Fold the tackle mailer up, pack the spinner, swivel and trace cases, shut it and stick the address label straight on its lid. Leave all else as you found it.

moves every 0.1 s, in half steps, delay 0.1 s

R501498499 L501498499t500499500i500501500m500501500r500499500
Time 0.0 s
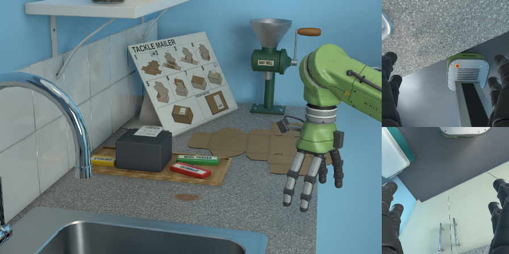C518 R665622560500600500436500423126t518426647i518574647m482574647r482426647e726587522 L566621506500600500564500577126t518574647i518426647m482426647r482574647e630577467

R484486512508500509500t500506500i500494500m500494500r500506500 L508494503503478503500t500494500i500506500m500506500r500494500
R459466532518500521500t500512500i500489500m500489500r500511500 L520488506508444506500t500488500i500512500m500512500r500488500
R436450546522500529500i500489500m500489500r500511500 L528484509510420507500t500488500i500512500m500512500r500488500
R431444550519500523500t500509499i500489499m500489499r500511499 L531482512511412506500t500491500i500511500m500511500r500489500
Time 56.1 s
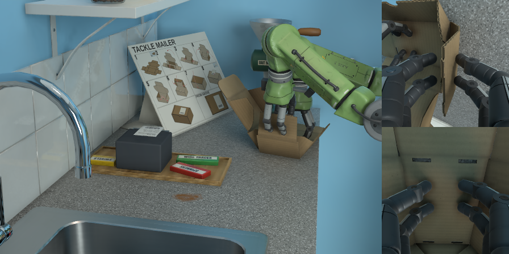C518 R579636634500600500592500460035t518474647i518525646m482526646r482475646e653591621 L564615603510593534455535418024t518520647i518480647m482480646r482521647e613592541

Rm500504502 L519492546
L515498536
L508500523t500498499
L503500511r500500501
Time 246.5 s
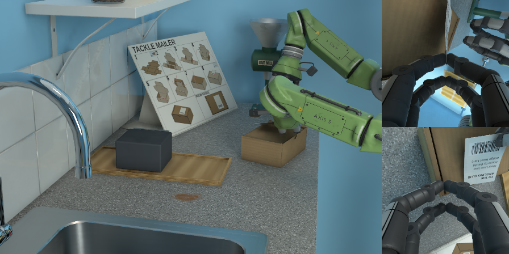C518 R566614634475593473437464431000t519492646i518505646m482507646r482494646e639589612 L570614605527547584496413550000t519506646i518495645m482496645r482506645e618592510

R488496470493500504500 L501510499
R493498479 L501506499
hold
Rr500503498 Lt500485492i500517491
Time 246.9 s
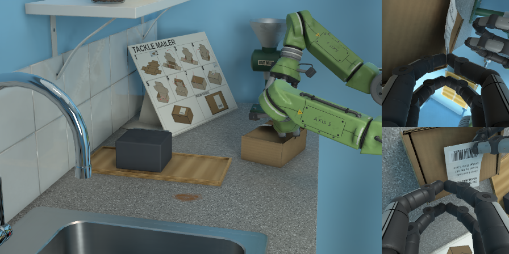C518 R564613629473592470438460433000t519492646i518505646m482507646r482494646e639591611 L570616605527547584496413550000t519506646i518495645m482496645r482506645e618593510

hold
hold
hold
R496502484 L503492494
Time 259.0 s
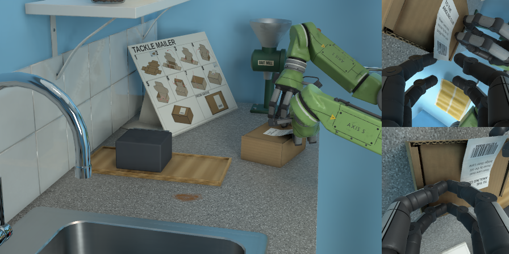C518 R567621624473591469452460422000t518497644i518506647m482506647r482496646e643598608 L577616599511547587487414549022t519519647i518481646m482481647r482519647e632597500

hold
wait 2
L503498500
L504498499
hold
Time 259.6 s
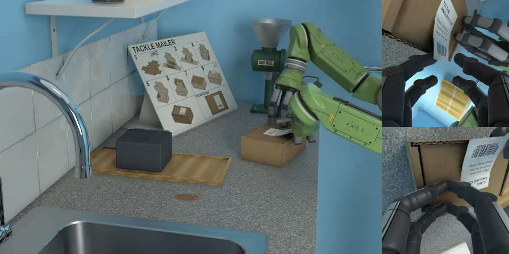C518 R567621624473591469452460422000t519497644i518507647m482506647r482496646e643598608 L576616599511547587487414549022t519519647i518481646m482481647r482519647e632597500

hold
hold
L496496501
L491492506t499497500i500502500m500503500r500497500
L489490505t499495500i500504500m500505500r500495500
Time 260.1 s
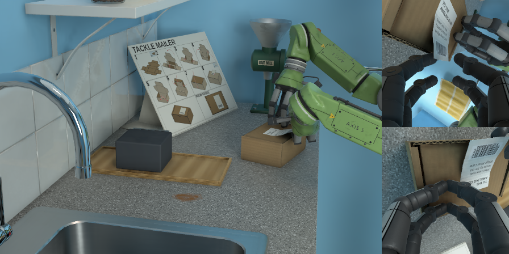C518 R567621624473591469452460422000t519497644i518507647m482506647r482496646e643598608 L576615599511547587487414549022t519519647i518481646m482481647r482519647e631597500

L493492504t500495500i500504500m500505500r500495500
L496496501t500495500i500504500m500505500r500495500
Lt500495500i500504500m500505500r500495500
Lt500495500i500504500m500505500r500495500
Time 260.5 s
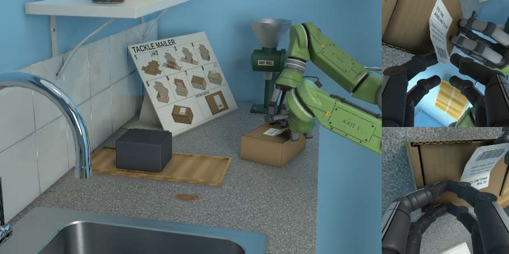C518 R567621624473591469452460422000t519497644i518507647m482506647r482496646e643598608 L574614600511547587487414549012t518513647i518485646m482487647r482514647e630597501

L501502496t500495500i500505500m500506500r500494500
L501504496t500495500i500505500m500506500r500494500
L501504496t500495500i500505500m500506500r500494500
L501504499t500497500i500505500
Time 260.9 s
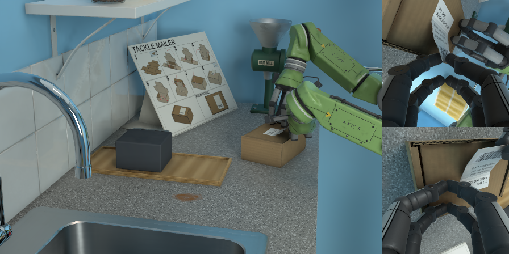C518 R567621624473591469452460422000t519497644i518507647m482506647r482496646e643598608 L574615599511547587487414549001t518506647i518490647m482493647r482507647e630597501

L501504499t500499500i500505500
L501502499t500496498i500505498m500506497r500494497
Lt500490495i500513494m500515493r500485493
Lt500484491i500520488m500523487r500477487
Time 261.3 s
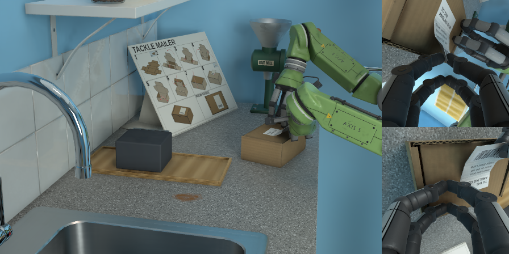C518 R567621624473591469452460422000t519497644i518507647m482506647r482496646e643598608 L575616599511547587487414549000t518506647i518492647m482494647r482506647e630597501

Lt500483491i500522488m500524486r500476486
Li500522488m500524486r500476486
hold
hold
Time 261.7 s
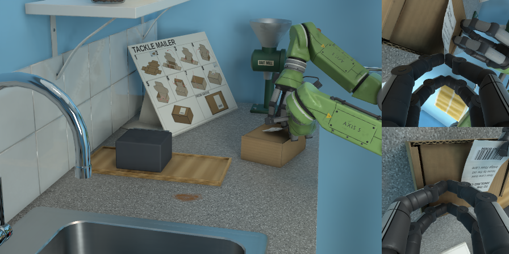C518 R567621624473591469452460422000t519497644i518507647m482506647r482496646e643598608 L575616599511547587487414549000t518504646i518493646m482495647r482505647e630597501

L497492503
L494486506
L494486508
L494488508
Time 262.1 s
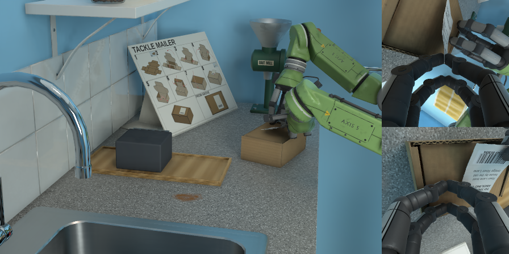C518 R567621624473591469452460422000t519497644i518507647m482506647r482496646e643598608 L574614600511547587487413548000t518504646i518493646m482495647r482505647e629597502

L493490507
L493490507
hold
hold
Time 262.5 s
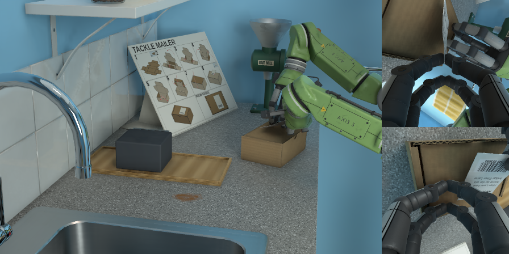C518 R567621624473591469452460422000t519497644i518507647m482506647r482496646e643598608 L572612602511547587487414549000t518504646i518493646m482495647r482505647e627596503

hold
R497488503 L497490506500494489500
R493474507 L493482510499490476500
R484468507504500499500 L490486513499486467500
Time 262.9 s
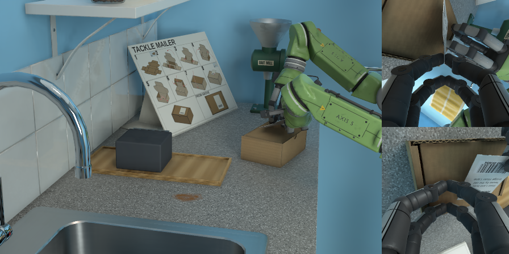C518 R566619625473591469452460422000t519497644i518506647m482506647r482496646e642596609 L571610603512547588478415548000t518504646i518493646m482495647r482505647e626596504

R477472505510500496500 L490498513498486466500
R472476502513500496500 L491508511499486467500
R473480501516498496500 L494510508499488473500
R482488501511498497500 L497514503499492484500
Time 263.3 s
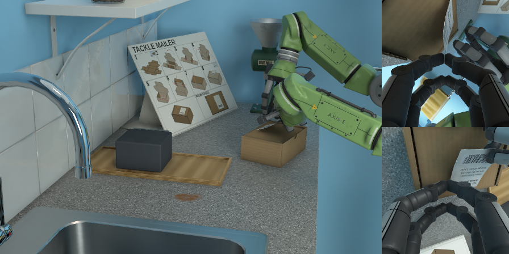C518 R561614626476594475451466420000t519497644i518506647m482506647r482496646e637592610 L569611605514545588458422546000t518504646i518493646m482495647r482505647e623595506

R490492501507500499500 L500516500499498493500
R496498501t500505498i500483492m500484493r500513494 L501516499
R497498500t500498501i500493497m500494498r500503499 L503514500
Rt500498500i500494497m500495497e503480497 L503510500e501486499
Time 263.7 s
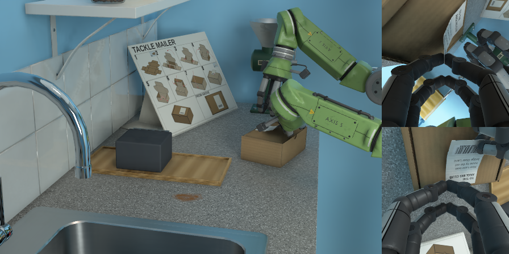C518 R559613627477595480451471418000t519496645i518507648m482506647r482496646e634590610 L569614606515545588452425546000t518504646i518493646m482495647r482505647e623595506

Rt500498500m500495497r500503498e504480496
hold
hold
R486508480499500496500
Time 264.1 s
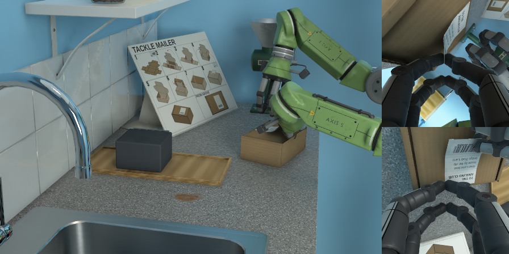C518 R558613627477595480451471418000t519493645i518506647m482507647r482494646e634590610 L569615606515545588453425546000t518504646i518493646m482495647r482505647e623593506

R474516461497500494500
R474524459m500495498
R482526467499500499500
R492524480r500503498
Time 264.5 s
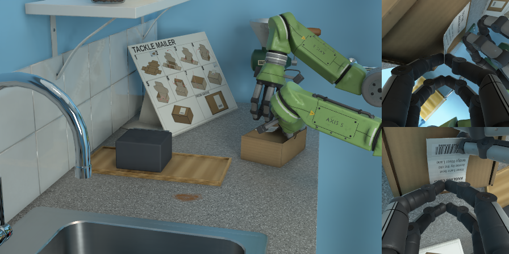C518 R553618620480596478450471418000t519493645i518506647m482507647r482494646e631592609 L569615606515545588453425546000t518504646i518493646m482495647r482505647e623593506

R499520493
R501518499i500495498
R503520500t500502499i500492496m500492496r500507497
R501522499t500507497i500483491m500484491r500516492
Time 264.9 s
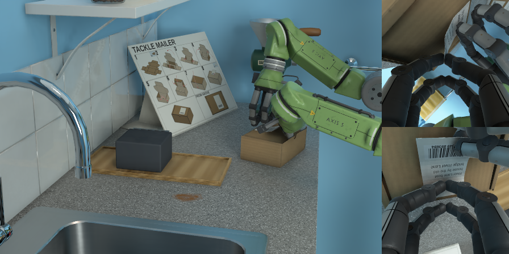C518 R553620619480595478450471418000t519495644i518506647m482507646r482494646e631594609 L569615606515545588453425546000t518504646i518493646m482495647r482505647e623593506

R501524499t500511495i500476486m500477487r500522488
R503524500r500522488
Rt500511496
Ri500476488
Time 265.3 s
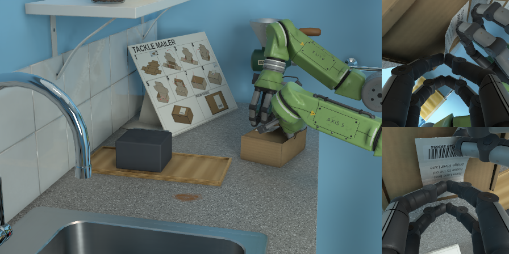C518 R553621619480595477450470419000t519497643i518506646m482505646r482495645e630594609 L569615605515545588453425546000t518504646i518493646m482495647r482505647e623593506

Rm500477488r500522489
Lt500489495i500517492m500518491r500482491
L499496501t500496498i500506497m500506497r500494497
Rt500510496i500474488r500523488 L497494503t500501500i500499500m500499500r500501500
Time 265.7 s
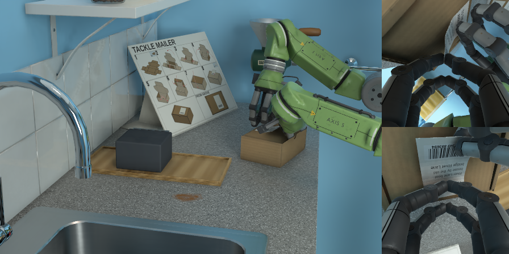C518 R553621619480595477450470419000t519497643i518507646m482506646r482495646e630594609 L569615606515545588453425546000t518504646i518493646m482495647r482505647e623593506

Ri500474487m500476487 L496494504t500501500m500499500r500501500
L496496504t500502500i500498500m500498500r500502500
L496496504t500502500i500498500m500498500r500502500
R501524499 Lt500506500i500494500m500494500r500506500
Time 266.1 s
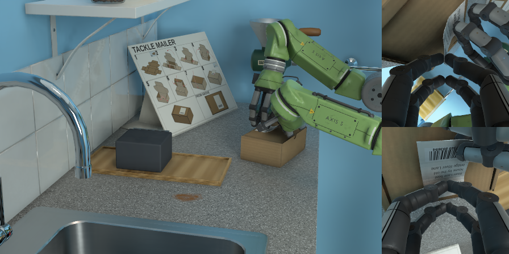C518 R553621619480595477450470419000t519498643i518507646m482506646r482496646e630594609 L569614606515545588453425546000t518506646i518491646m482492647r482508647e622593507

L497498503t500509500i500489500m500492499r500508499
Li500488500
Li500490500
L501500499m500498500
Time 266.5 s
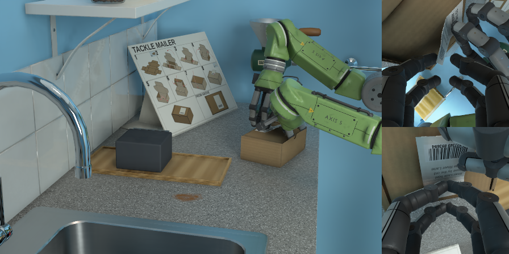C518 R553621619480595477450470419000t519498643i518507646m482506646r482496646e630594609 L569614606515545588453425546017t518514646i518481646m482485646r482515646e622592507

L514498483t500501500
L529498469i500498500
L539496457i500498500e546500470
L545492454i500497500e549504470
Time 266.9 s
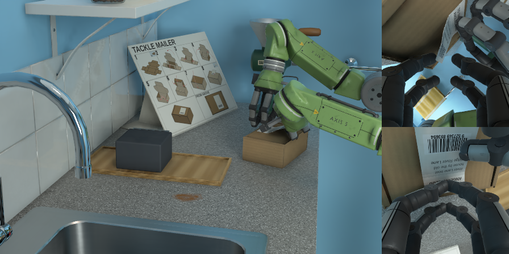C518 R553621618480595476450469419000t519498643i518507646m482506646r482496646e630594609 L571614603514545588453424546019t518515646i518480647m482484646r482516646e625592505

L530494468i500498500
L513496487
Li500501500
Li500502500
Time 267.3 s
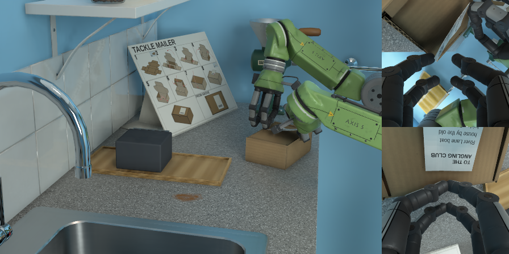C518 R553621618480595477450470419000t519498643i518507646m482506646r482496646e630595609 L577612598514545588453425546021t518516646i518478647m482484646r482516646e631593501

hold
Li500503500
L497502503
L496504504
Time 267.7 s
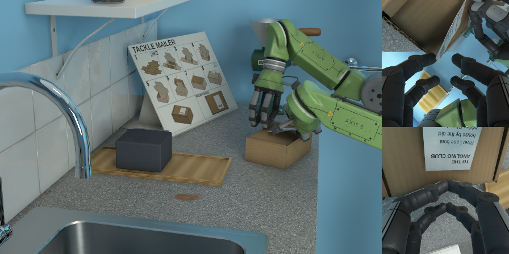C518 R553621618480595477450470419000t519498643i518507646m482506646r482496646e630595609 L576613598515545588453425546019t518516646i518481647m482484646r482516646e631593501

Li500502500
hold
hold
hold
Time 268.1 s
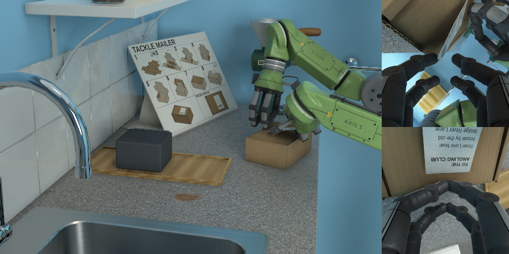C518 R553621618480595477450470419000t519498643i518507646m482506646r482496646e630595609 L576613598515545588453425546017t518516646i518482647m482484646r482516646e631593501

R503510503 L499498501t500497500m500503500r500498500
R504496501i500474487r500522488 Lt500496500m500504500r500496500
R506486503504498499500t499505498i500481491m500483492r500515492 Lt500496500m500504500
R508476506509496497500t499496500i500496496m500498497r500501497 L503498500t500496500i500499500m500504500r500496500
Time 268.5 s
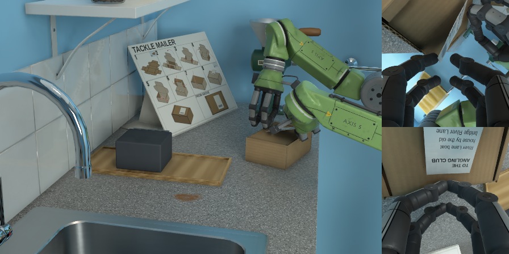C518 R553620619481595477450471419000t519497644i518507647m482506646r482496646e630594609 L576613598515545588453425546014t518513646i518483646m482487646r482514646e631593501

R511472506511496495500t500490502i500507499m500508500r500491500 L506498497t500496500m500504500r500496500
R515474504513494493500t500490502i500508500m500509500r500490501 Lt500496500m500504500r500496500
R517478506513494490500 L504500496t500496500m500505500r500496500
R517482509514492489500 Lt500496500m500505500r500496500
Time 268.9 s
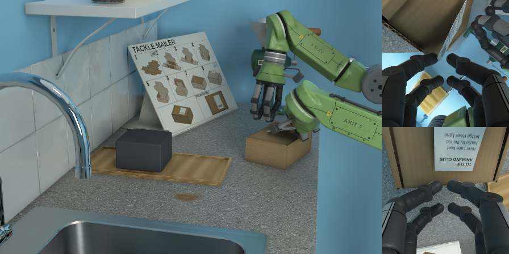C518 R555615620485598484452479415008t519487646i518512646m482512646r482488646e630589608 L576613598515545588453425546010t518508646i518482647m482491646r482509646e631593501

R517488509514492489500i500502500m500501500 L501502499m500504500r500496500
R515492507516492490500 Lt500499499i500503499m500502499r500498499
R517498509516494490500e507468490 Lt500495497i500511496m500509495r500491495e500502500
R517500509516494490500e506476492 L503498500t500490495i500518493m500517491r500483491e500504500
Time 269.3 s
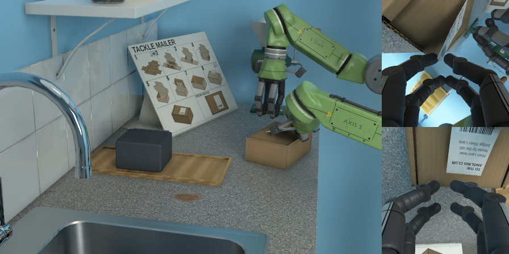C518 R558613622493600494455492411013t518485647i518514647m482515647r482485647e631582607 L576613598515545588453425546006t518505646i518483646m482494647r482507647e631593501

R514500506511494492500 L501492501t500487493i500521491m500521488r500479488
R508502503506496494500 L496488504i500516493
L486486511t500489494i500516493m500521488r500479489
L480490519
